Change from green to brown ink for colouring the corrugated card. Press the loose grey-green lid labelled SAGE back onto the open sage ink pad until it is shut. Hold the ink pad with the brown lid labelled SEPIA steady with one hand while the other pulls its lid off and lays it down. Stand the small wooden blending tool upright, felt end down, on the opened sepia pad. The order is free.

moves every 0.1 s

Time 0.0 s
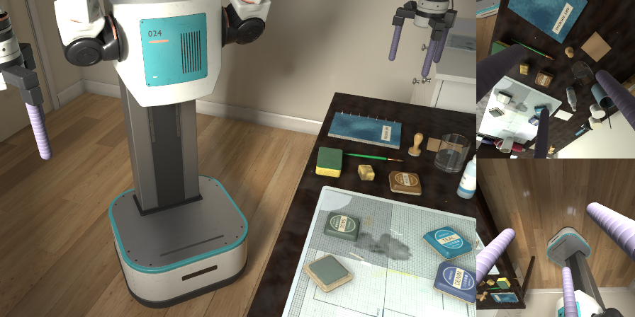C534 R419588390500600500410500457116e417514489 L617600511500600500590500543116e528513545

R499499501 L499499501
L495503494499505500500
L488509484498514500497
L480516472496523501500
L473522462495531501495
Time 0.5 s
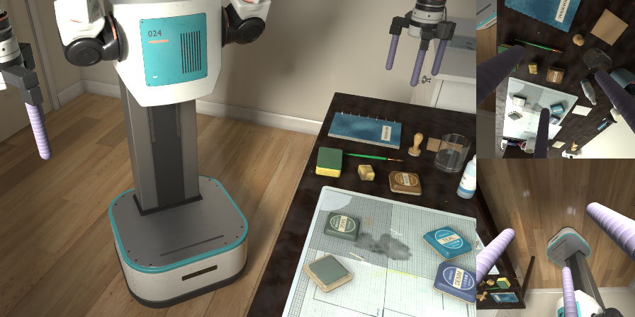C534 R418588390500600500410500457116e417514489 L611606501498600496598502518111e528512546

L470526457494535500500e503502497
L469526456493536499500e505503496
L469526456492536498500e508504496
L470526456492535498496e511506495
L470526457492535497500e514508493
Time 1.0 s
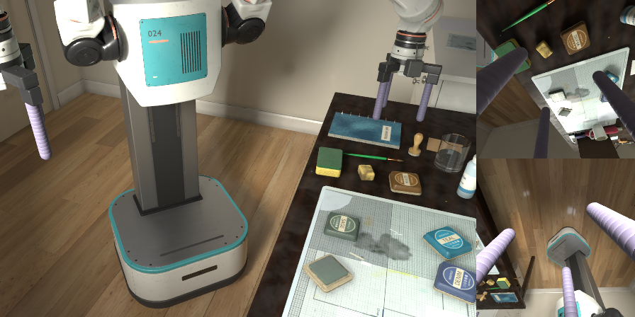C534 R418588390500600500410500457116e417514489 L595621476495599486587497451107e530514544

L470526456492536496500e516509492
L469526456491535496500e517511490
L469526456491535495496
L470525456491535494500
L470525456490535493500
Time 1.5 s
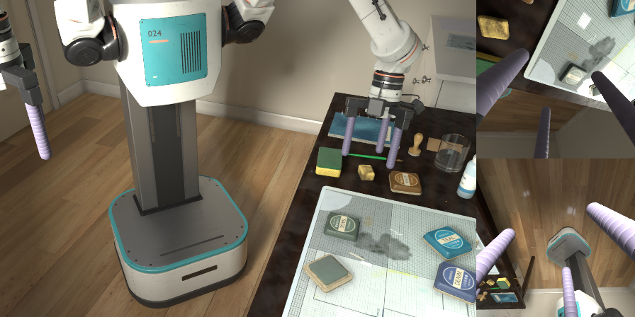C534 R418588390500600500410500457116e417514489 L578636452491597476536480409103e538520539

L470526456490534493500
L471526456490534492497e515524478
L474523461491530492500e512523479
L478519468492525493500e510521482
L484513477493518495500
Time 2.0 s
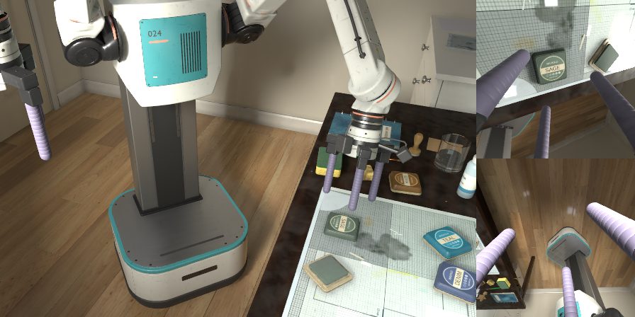C534 R418588390500600500410500457116e417514489 L565648431488594468482466408100e545531529

L489509484495513496500
L494505491497508498500
L497502497
L500499500499500500500
hold
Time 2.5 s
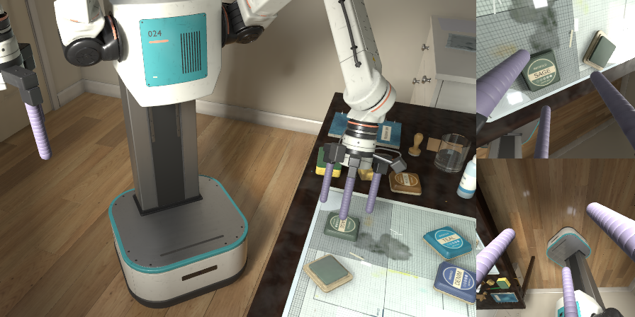C534 R418588390500600500410500457116e417514489 L561651426487593465469463413100e547534526

L500499501500500500497
L500505499
L500514496
L499519494
L498518494
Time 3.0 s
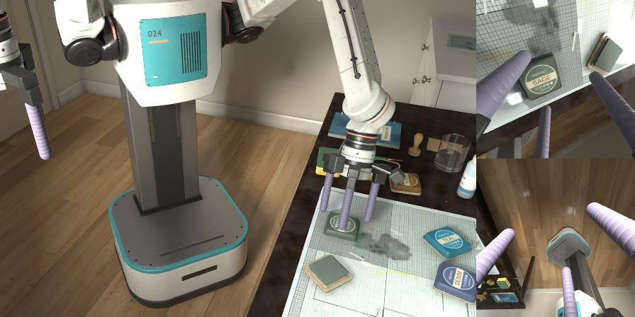C534 R418588390500600500410500457116e417514489 L561657424487593465469463413097e548538523

L498513496
L499507498499500500472
L499504499
L499502500
hold
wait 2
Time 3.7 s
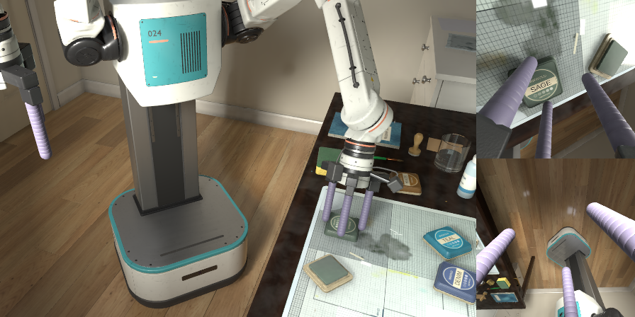C534 R418588390500600500410500457116e417514489 L561660423487593465469462413076e549541521

hold
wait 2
L499494501
L498486499500501500500
L493479489501507499500
L486478477501515499500
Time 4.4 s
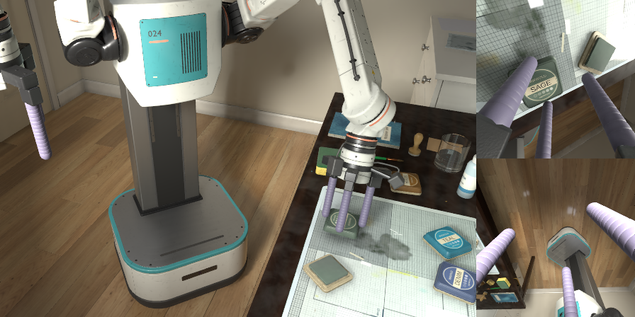C534 R418588390500600500410500457116e417514489 L558654419485593466462463415076e548540521

L481486469501520499500e496525478
L480494466501522499500
L481498469500521500500
L483498473499518501500
L485498475499517501500
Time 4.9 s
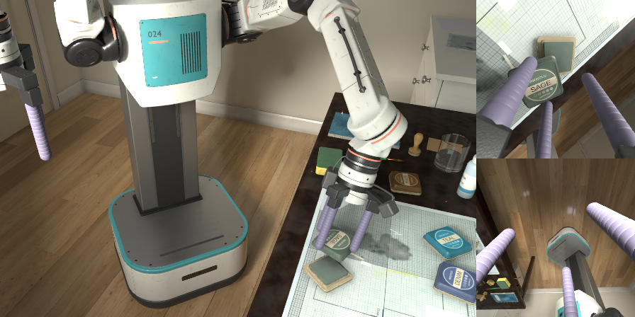C534 R419588390500600500410500457116e417515489 L549652402474593476432464435076e546556510

L486498477499515501500
L487500480499513501500
L490499484499511501500
L492499488499509501500
L495499494499505500500
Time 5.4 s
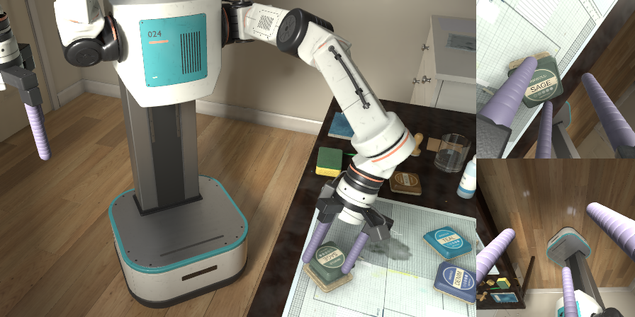C534 R418588390500600500410500457116e417514489 L543652392468593482421463452076e541577499

hold
L500498502499500500500
L500498503
hold
hold
hold
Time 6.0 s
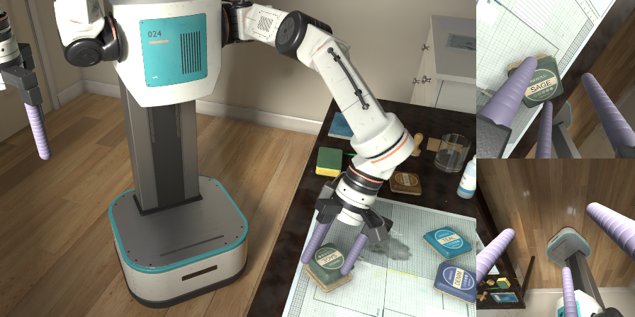C534 R418588390500600500410500457116e417514489 L543652391468593481420463453076e540579499

hold
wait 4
L501503505
L502507506500501500500
L501509505
L500510504
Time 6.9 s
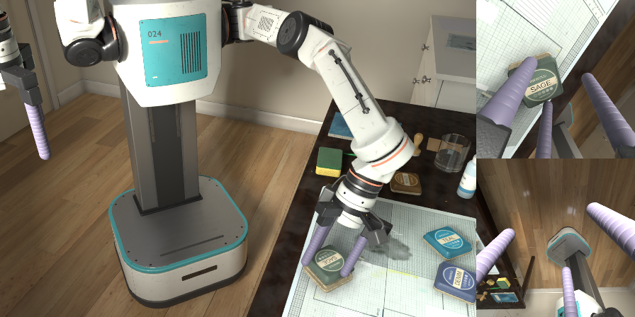C534 R418588390500600500410500457116e417514489 L543654392468593481420463453076e541579499

L500508503
L500505502
L500503502
L499503502
L499503503
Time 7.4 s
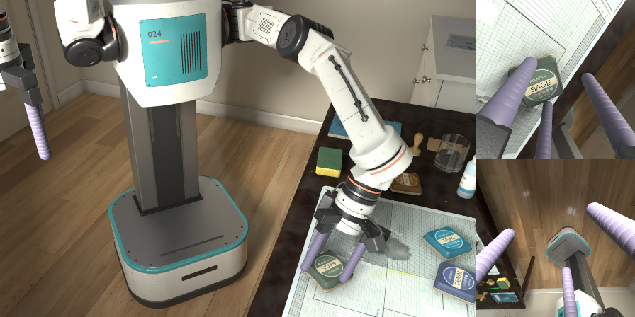C534 R418588390500600500410500457116e417514489 L544658392468593481420463453076e541581499

L499504504
L500505503
L500508503
L500511503
L499513503
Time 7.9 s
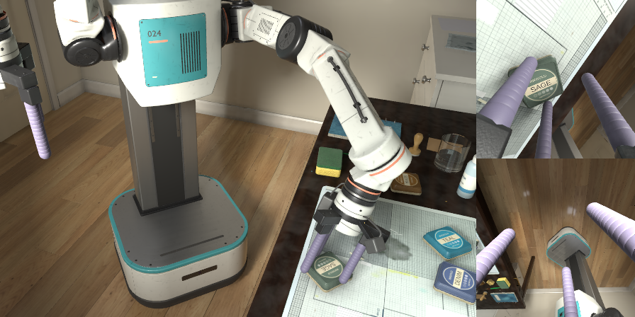C534 R418588390500600500410500457116e417514489 L544659392468593481420463453076e541582499

hold
hold
hold
hold
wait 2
R503500502 L499512503
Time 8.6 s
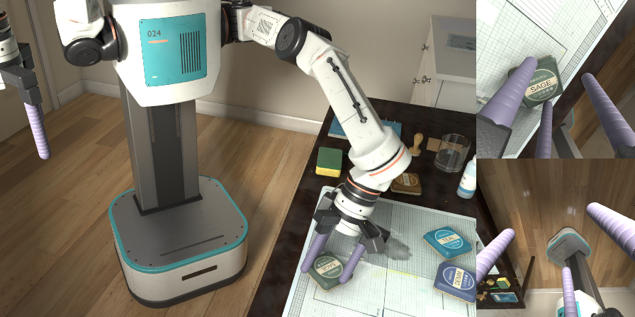C534 R418588390500600500410500457116e417515489 L544659392468593481420463453076e541583499

R515504507499501497500 L499506503
R529508513499503495500 L499499503500500500521
R544512521499505492500 L499497503
R554516526498506490497e516494520 L500496503
R557517529498506489500e517495521
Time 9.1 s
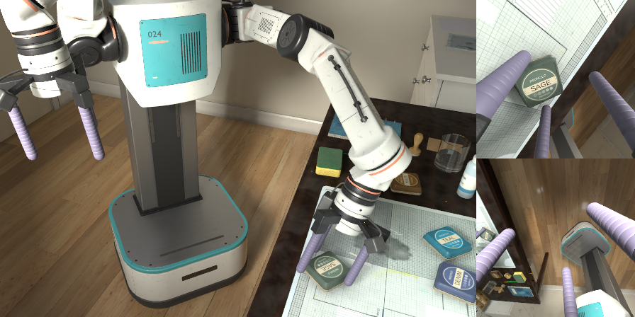C534 R440596400513599497407511464116e422512497 L544658392468593481420463453097e541580499

R558517529498505488496e515496519 L500495503
R558518528499505488500 L499484502
R556517526500506489500 L500471503
R543513521500504491500 L506473510499498500503
R530508515500503493500e506501504 L511483517499496500503
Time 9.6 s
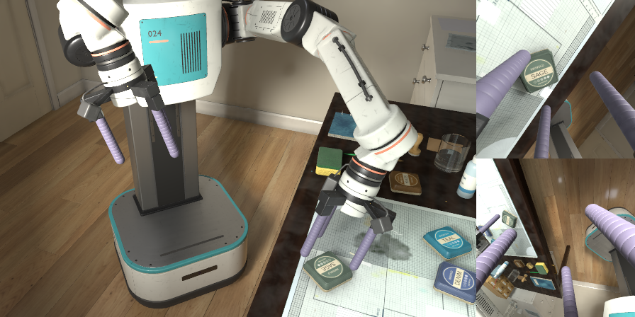C534 R467605413531595494408528472112e428510508 L546649395468593480421463452100e543572502

R524507512500502494500 L514488520499495500500
R523507511500502495500e498500499 L514489519499495500500
R523507511500502495497e493499497 L515490520499495500500
R529508514500503493500e497499498 L519492526499493500500
R536510518500503492500e499500499 L524494533499491500500
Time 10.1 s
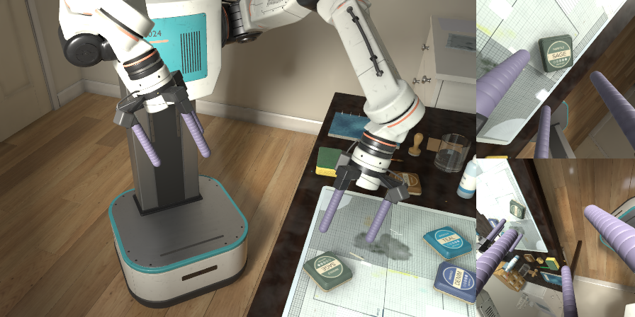C534 R482609419541591492410538477109e428509510 L555644407471592474427461443100e552554513

R542512520499504492500e495500495 L529495538498490501500e517472530
R548514523500504490500e497501493 L534496543498488501500
R554516526500505488500 L539495548497487501500
R557518527500505488500 L541495551497486501500
R557517528501505488497 L541495552497486502500
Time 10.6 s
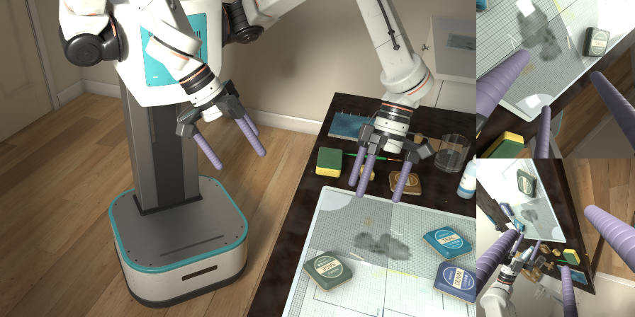C534 R511618433556582488418554485109e428510508 L575642432477590462444456430100e563538537

R557517527501505487500e506509478 L540495551497486502500
R553516525501504488500 L537496548497487502500
R541512519501503491500 L528496537498490502500
R529508513501502493500 L520497527499493502500e507497521
R523507511501502493500 L516497522499494501500
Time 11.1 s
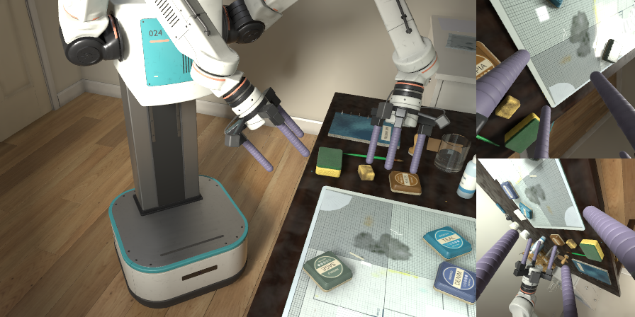C534 R535626444568572486427568492106e429515496 L592640454482586453461450423100e571532559

R523506512501502493500 L516497521499495501500
R521507513501501495497 L515497520499495501500
R517505510500500496497e477535443 L512497516499496501500
R514503506500501496500e480537449 L510498514499497501500
R514502505500502496500e488535460 L509497513499497501500
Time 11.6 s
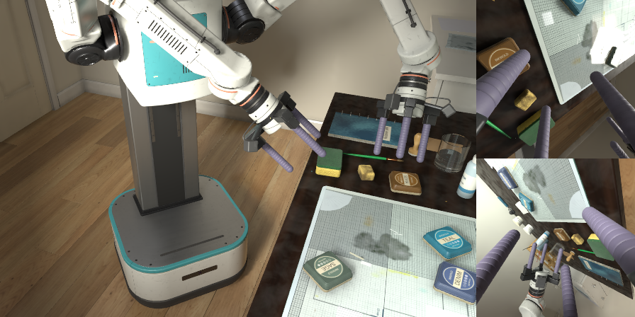C534 R545629449573566485432574495103e419529469 L600639463484585449468447421100e574532570

R514503506500501496500e496530471 L509497514499496501500
R514503508501500496500e501525479 L509497514499496501500
R513503508501501497500e504524482 L509498514499497501500
R513503507500501497500e506523485 L510498513499497500500
R521505510501501495500e511530483 L512498516499496501500
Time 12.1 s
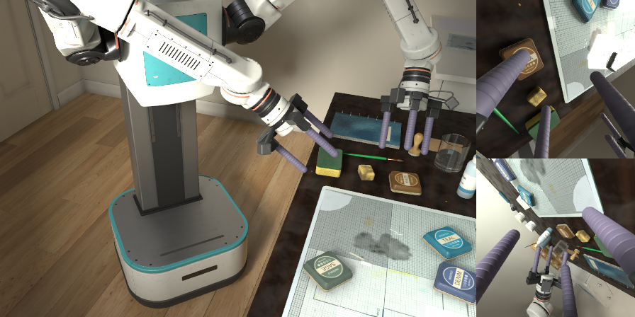C534 R553631453576563484436577496103e419542458 L605639470486583447474445421100e575532577

R531509516502502492500e519542480 L514497519498495502500
R538511519502503491500e526548482 L516497521498495502500
R544512521501503490500e535544491 L514497520498495501500
R548514524502503489497e543537502 L511497516499496501500
R551515527502502488500e545542506 L507498511499497501500
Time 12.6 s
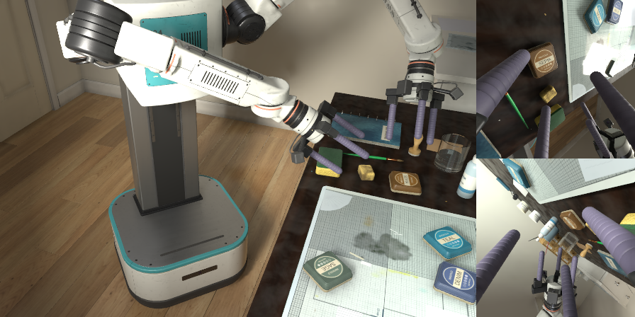C534 R578639464586549483451587503103e435563453 L613638480488581442484441421100e576533588

R553515527502502488500e543553507
R548516522502502489500e537556508
R539516516502502491500
R528514510501501494500
R518514505500500497500
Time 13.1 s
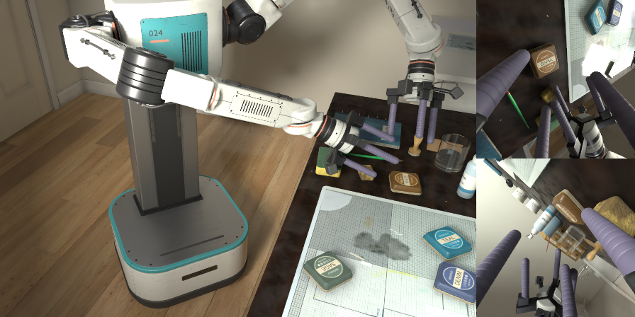C534 R600648473591537481464593507100e453587458 L614638481488581442484441421100e576534589

R510510501
R503504500
hold
hold
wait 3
R498498500 L498497501
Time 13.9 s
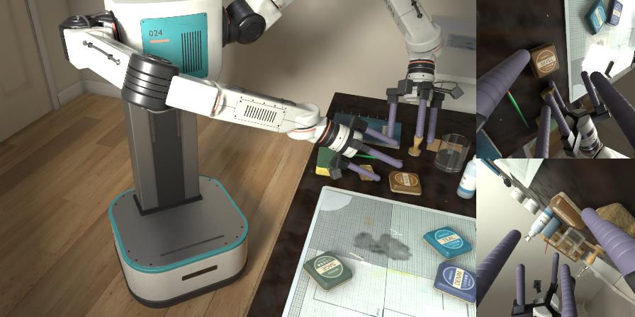C534 R602650473591536481465593507100e456591460 L614638481488581442484441421100e576534589

hold
R498498501
hold
hold
R506503498500500500497 L498511492500500500496
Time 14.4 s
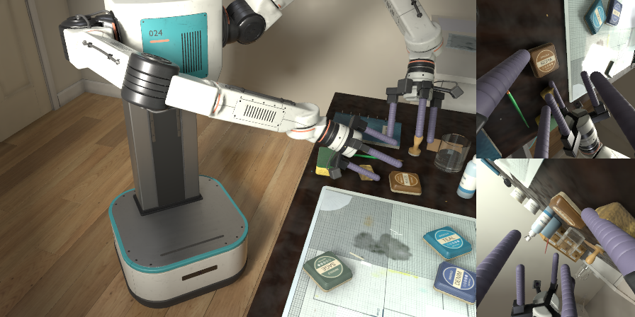C534 R602650473591536481465593507100e455590459 L613637481488581442484441421100e576533589

R514508496 L497523484
R518512496 L496533478
R516511496 L494535476
R510508498 L494531477e515525476
R505506500 L494525480e513523480
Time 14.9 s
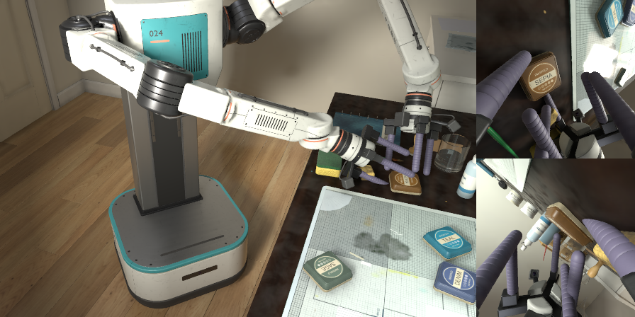C534 R610656471591536481464593507097e462597465 L612655469488581443484441421096e584543577

R501503500 L496517488
R499502500 L497509494500500499473
L498502497
R498499501 L498499498
hold
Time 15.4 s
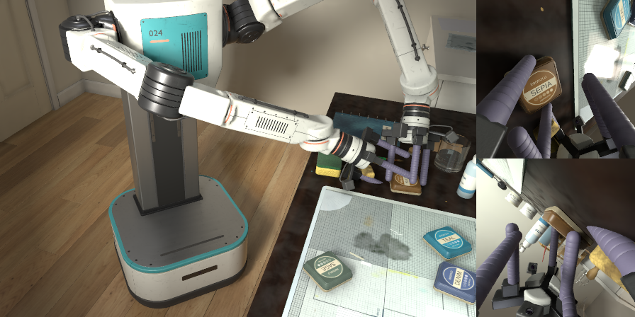C534 R611658471591536481465593507097e462598466 L611660465489581443484442420081e585547572

hold
R499499500500500500497
hold
hold
R499499501 L498496501
L497494501
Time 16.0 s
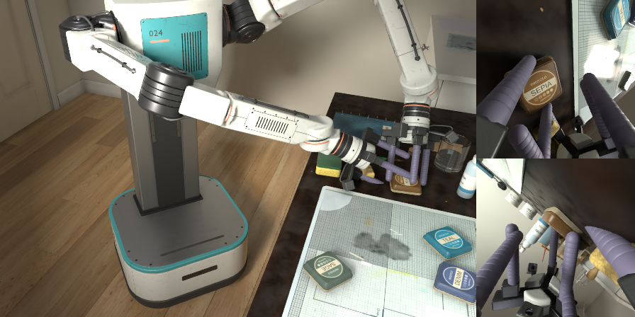C534 R611658471591536481464593507094e462598466 L611660465489581443484441421080e585547573

hold
R498499500500500499492
R499500500
R501501501500500500489
R501500501 L499498500
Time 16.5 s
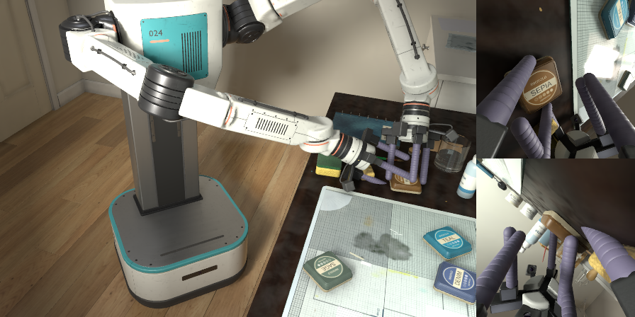C534 R611658471591536481465593507087e462599466 L611659465489581443484442420080e585546573

R501499501 L499497500
R501499500 L499497500
hold
hold
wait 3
R499501501 L498496501
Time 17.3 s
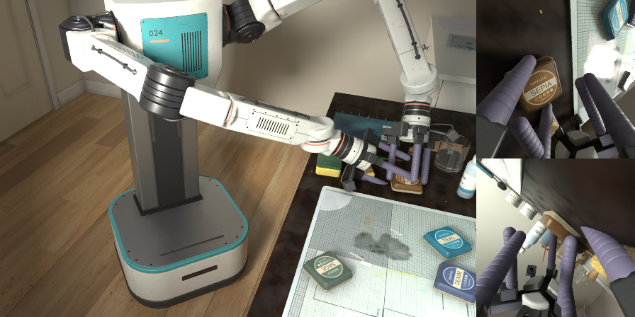C534 R611658470591536481465593507086e463599466 L611659465489581443484442421080e585547573

R499503501 L498494501
R499504501 L498493500
R499505500 L498491500
hold
hold
